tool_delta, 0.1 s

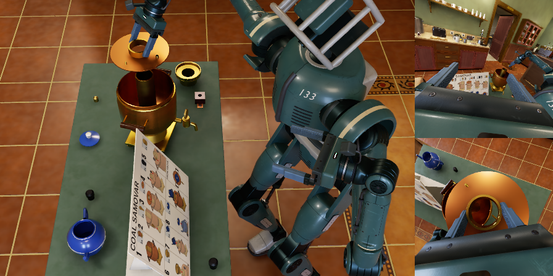R -220 1107 1327, -39 87 -29, -60 -1 80, 71. L 179 905 735, -90 7 43, 43 -3 90, 110. Base. Camera 1462, 0 76 65, 100 0 0

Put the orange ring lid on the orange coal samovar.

R510471505509501484490 L500500500 B500500500
